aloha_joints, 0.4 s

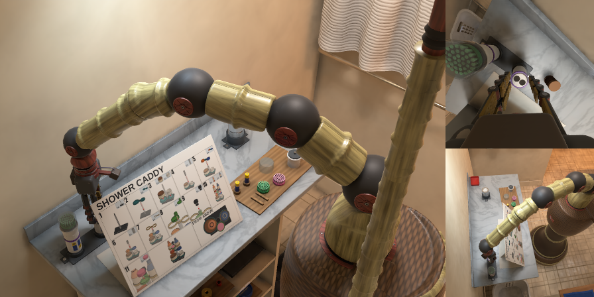R joints -8 57 19 57 -1 49 -16, 769 103 101, -3 -2 -100, 42 -91 0, 44. Torso joints 412. Base. Camera -72 898 1370, 35 -65 -68, -88 -48 1
[-0.142, 0.989, 0.332, 0.988, -0.015, 0.859, -0.279, 0.34, 0.412, 0.000, 0.000, 0.000]

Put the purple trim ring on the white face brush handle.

[-0.140, 0.983, 0.343, 0.999, -0.008, 0.828, -0.286, 0.33, 0.412, 0.000, 0.000, 0.000]
